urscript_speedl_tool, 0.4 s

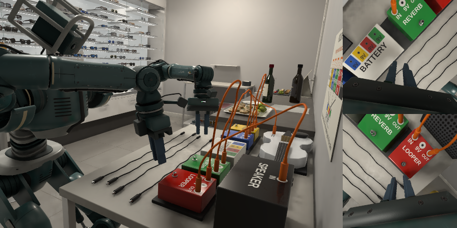R -20 250 595, 20 98 8, 48 -3 -88, 18. L 123 249 848, 2 97 -23, -100 2 -2, 18. Base. Camera 1179, 1 22 98, 100 -4 0

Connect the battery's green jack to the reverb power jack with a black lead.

speedl(in_tool([-0.032, -0.003, 0.008, 0.04, -0.50, -0.39]), a=5) # right
rq_move(213) # right
speedl(in_tool([-0.155, -0.061, -0.016, -0.03, -0.53, 0.37]), a=5) # left
rq_move(214) # left
set_base([0.000, 0.000, 0.000])
